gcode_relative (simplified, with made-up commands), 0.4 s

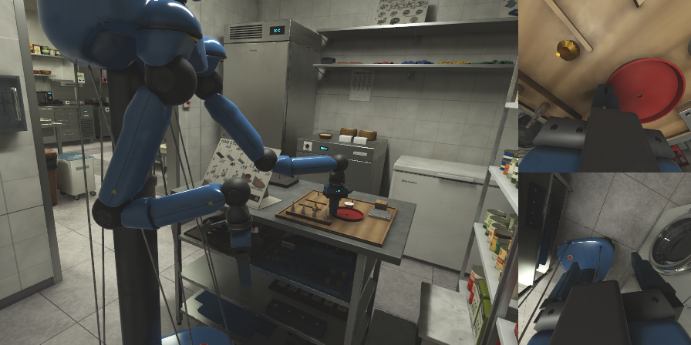R 269 -215 918, 15 0 -99, 8 -100 1, 94. L 625 314 886, 0 0 -100, 99 17 0, 5. Base. Camera 296 -917 1383, -1 96 -26, 100 2 5

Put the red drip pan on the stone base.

T2 G91 G1 X13.2 Y22.9 Z64.6 A0.1 B-2.2 C2.4 S0.0
